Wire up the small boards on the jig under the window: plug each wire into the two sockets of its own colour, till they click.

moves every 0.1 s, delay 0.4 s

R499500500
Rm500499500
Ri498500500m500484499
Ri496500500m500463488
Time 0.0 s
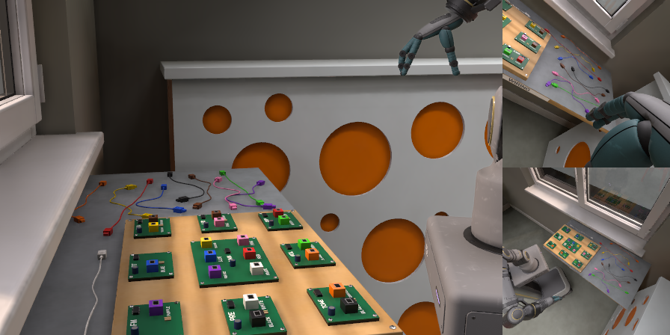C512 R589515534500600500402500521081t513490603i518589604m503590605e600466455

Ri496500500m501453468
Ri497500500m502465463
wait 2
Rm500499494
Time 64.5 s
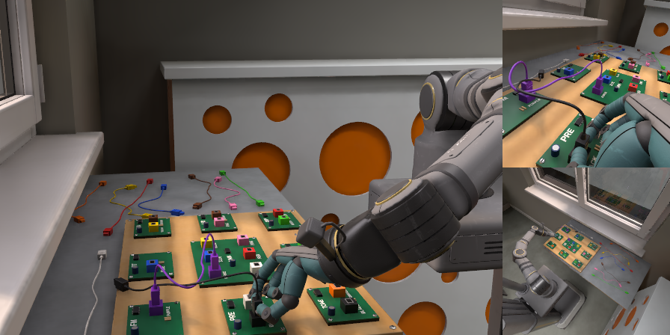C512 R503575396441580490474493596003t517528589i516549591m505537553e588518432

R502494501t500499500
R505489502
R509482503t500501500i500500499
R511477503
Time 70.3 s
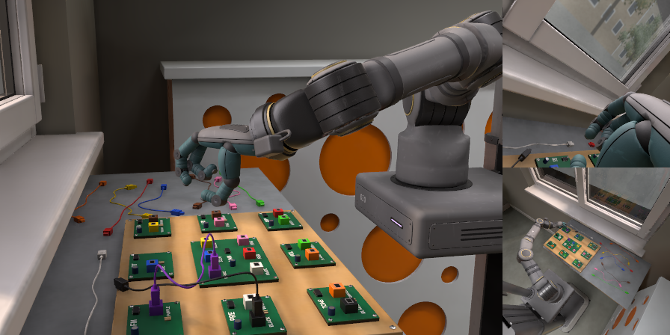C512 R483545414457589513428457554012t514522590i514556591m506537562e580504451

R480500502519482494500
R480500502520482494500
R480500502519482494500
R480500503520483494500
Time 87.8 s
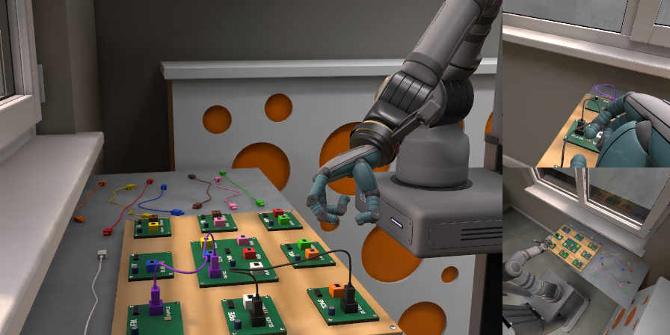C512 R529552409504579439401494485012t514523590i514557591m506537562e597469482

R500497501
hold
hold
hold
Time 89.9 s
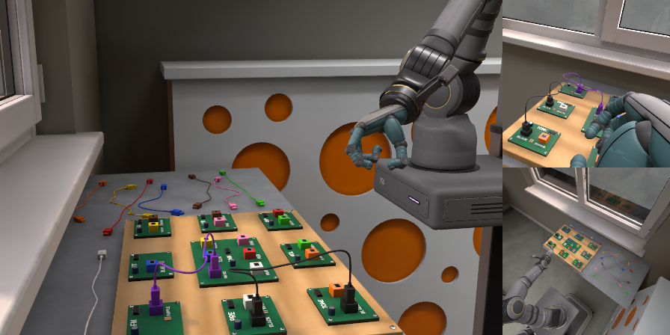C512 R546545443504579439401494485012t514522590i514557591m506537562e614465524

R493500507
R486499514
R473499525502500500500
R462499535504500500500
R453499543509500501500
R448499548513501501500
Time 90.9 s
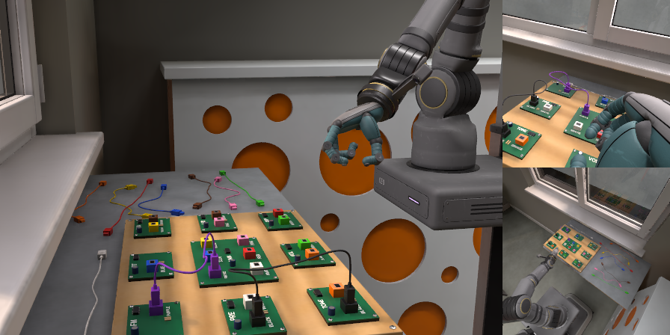C512 R537545452504581442401494485012t514522590i514557591m506537562e605463528

R448498547519501501500
R445499551520501501500
R443499553521501501500
R443500554521501502500
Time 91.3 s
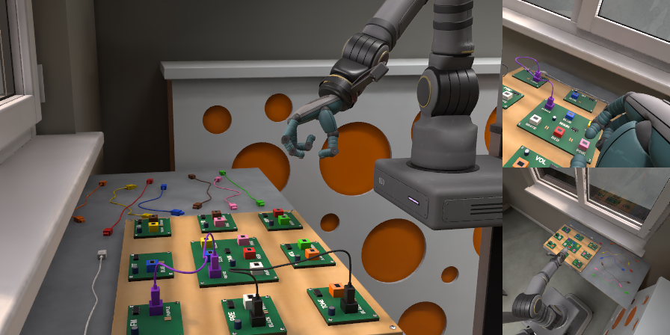C512 R522545465502590456401495485012t514522590i514557591m506537562e596462535

R444500555522502502500
R446500556522502502500
R448500558522502502500
R450500559521501502500
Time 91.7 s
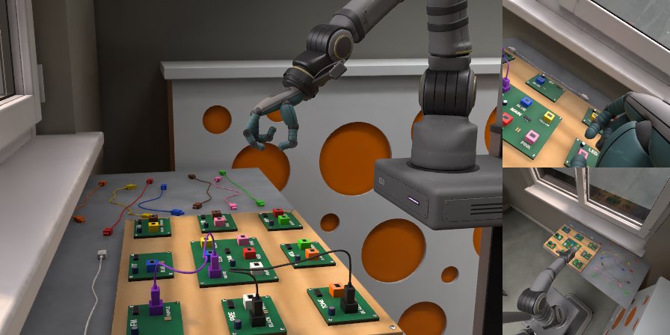C512 R507545480500597475401496485012t514522590i514557591m506537562e591463533

R452500561521501502500
R455500562521501503500
R457500563521501503500
R459500565522501503500
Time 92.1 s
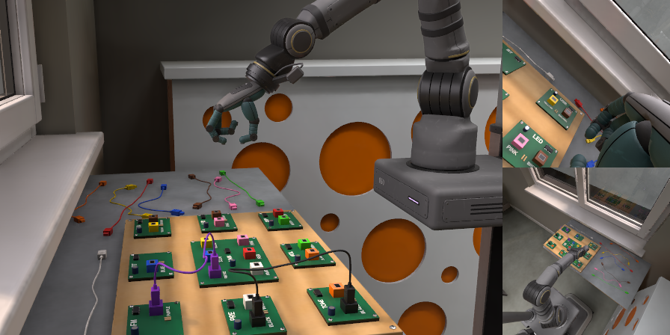C512 R490545497498600497401498486012t514522590i514557591m506537562e584466528

R459500566522501502500
R460500566522501502500
R461501566521502502500
R461501566521502503500
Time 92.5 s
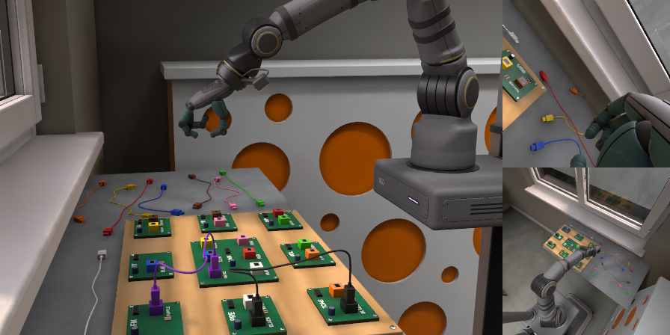C512 R476545516496598519401499486012t514522590i514557591m506537562e575470526

R461503566521501503500
R462508564522501502500
R466519558521501502500
R475539542520501502500
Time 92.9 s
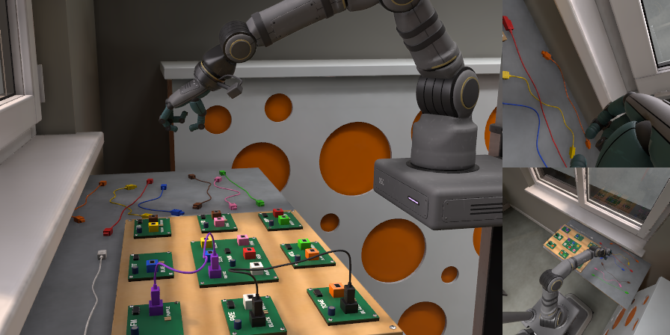C512 R464545536495591540401500487012t514522590i514557591m506537562e566475525

R484556525518501502500
R492566511514500502500
R497566503510500502500
R499556501
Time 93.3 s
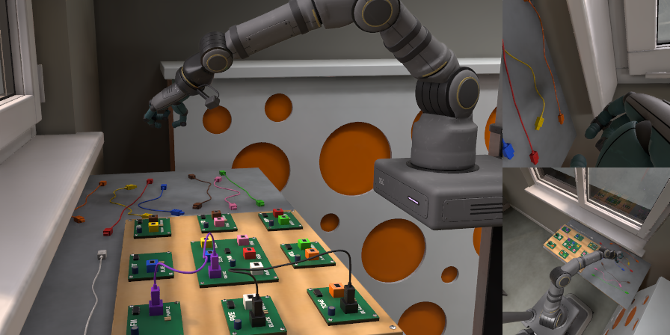C512 R453546556494580559401500489012t514522590i514557591m506537562e556485525

R500545501
R500532500
R501523501
R501513500
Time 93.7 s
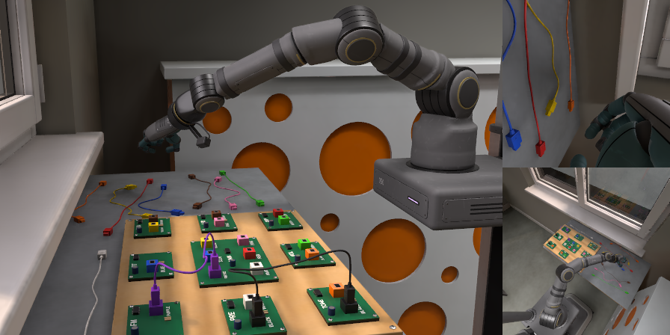C512 R449564563493570571401501490012t514522590i514557591m506537562e549500519

hold
R500502500
hold
hold
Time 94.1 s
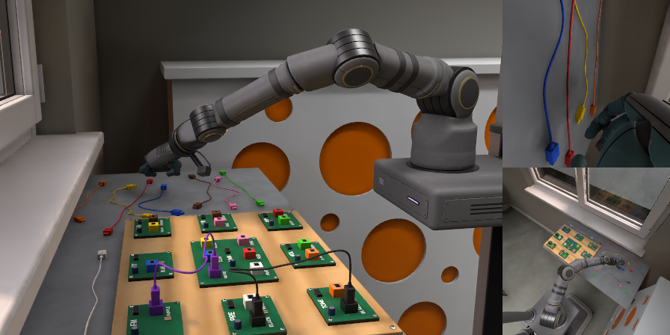C512 R448576563493568573401500490012t514522590i514557591m506537562e547509516

R500504505500501499500
R500509509500502499500
R500512512
R499514513499502500500
R499512511
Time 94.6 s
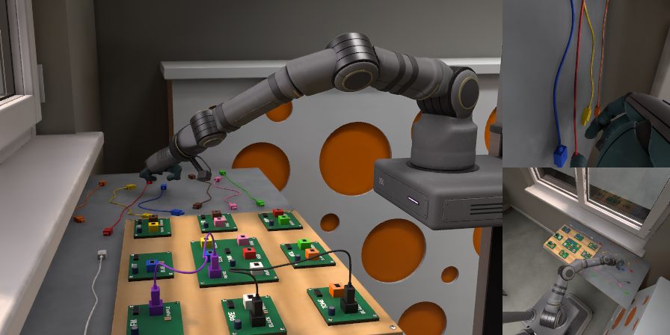C512 R449577563493568573401500490012t514522590i514557591m506537562e547510515

R499510509
R500508507500501500500
R500507506
hold
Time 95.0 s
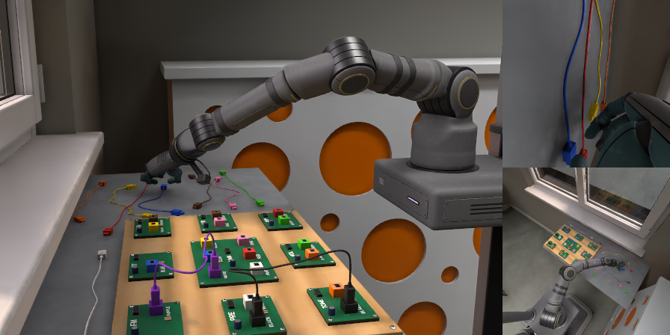C512 R449580565494568573400501492012t514522590i514557591m506537562e545512517

hold
hold
Rt501499501
Ri500500501
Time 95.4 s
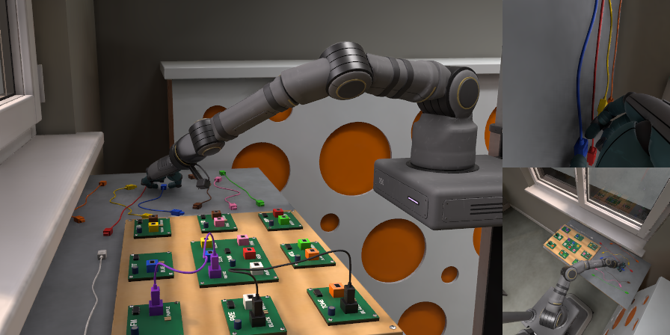C512 R448583568495568573400501493012t514522590i514557591m506537562e544514518

hold
Rt501502501i500498501
Rt501504500i501495500
hold
Rt501503500i501495500
Rt500502500i500495500
Rt500502500
Rt500502500i500495500
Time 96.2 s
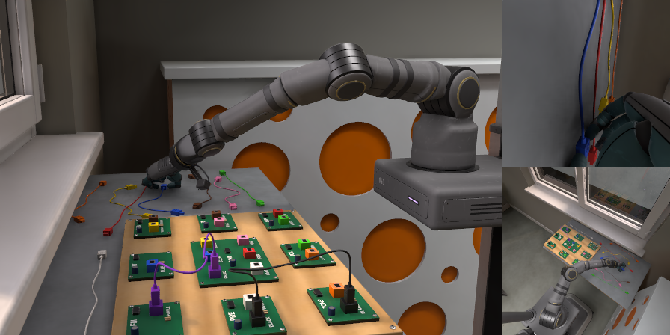C512 R448583568495568573400500493009t514524590i515554591m506537562e544515518

Rt500502500
Rt500499499i500498499
Rt501503498i501496497m500499499
Rt501507496i501492495m500500497
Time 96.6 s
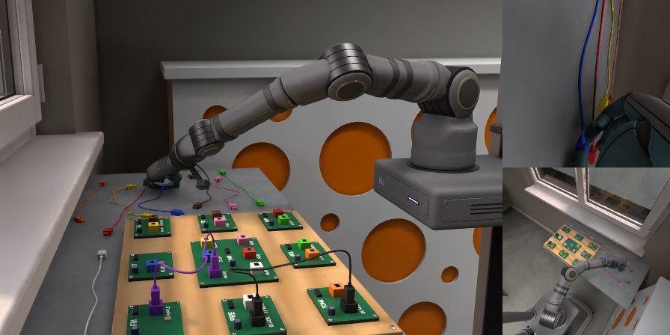C512 R448583568495568573400500493005t514527590i515551592m506537562e544515518

Rt501508497
Ri501492497m500500497
Rt501508497m500500497
hold
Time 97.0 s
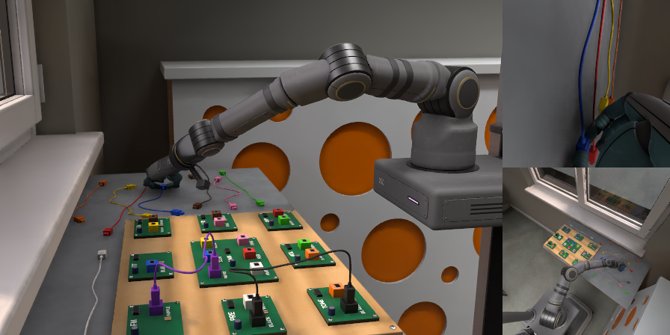C512 R448583568495568573400500493003t514527589i515550591m506537561e544515518

Ri502491496m500500497
hold
hold
R501502501m500500498
R501497501
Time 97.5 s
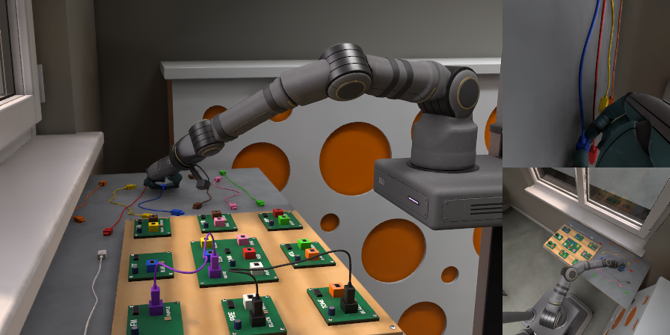C512 R448583568495568573400500493003t514528590i515549591m506537557e544515518

R501490501
R501478501
R500465500t501506498i500494497m500501499
R500453500t501503499i500496499
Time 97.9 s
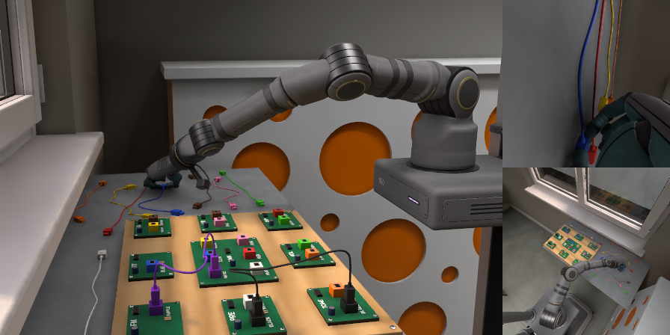C512 R448583568495568573400500493003t514528590i516549591m506537555e544514518

R500445500i500496498
R500440500e512464506
R500438500m500500501
R500440501
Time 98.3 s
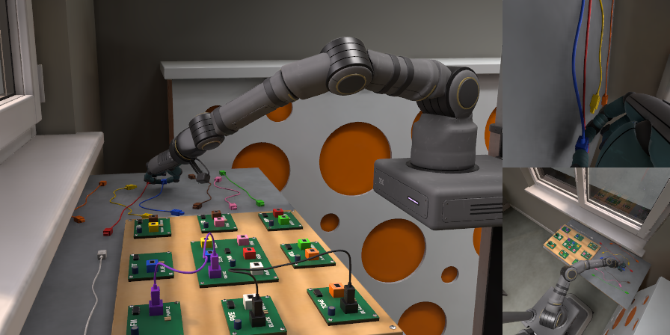C512 R448579568495568573400501493003t514528590i516549592m506537553e545511518

R500445501
R500454501
R500465501
R500478500
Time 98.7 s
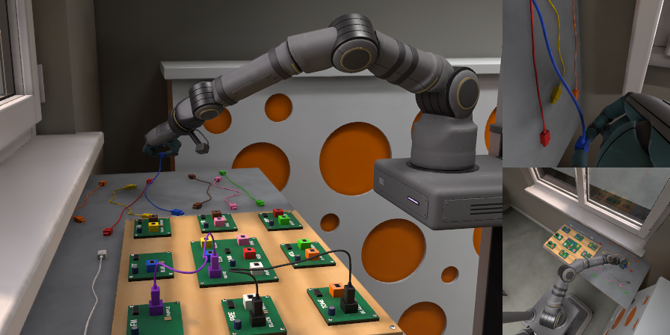C512 R448562568495568573400500493003t515527590i515549592m506538553e548500520

R500488500
hold
hold
hold
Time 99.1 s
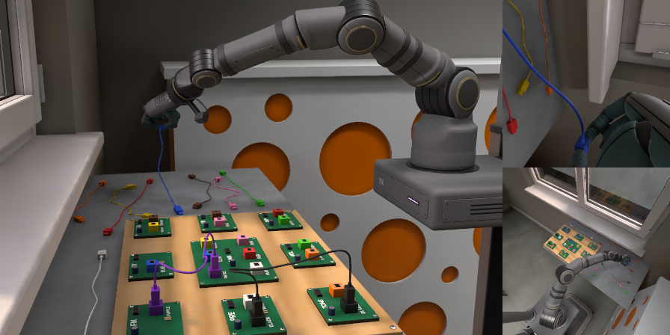C512 R448547568495568573400501493003t515527590i515549592m506538554e551492523

hold
hold
hold
R500500501
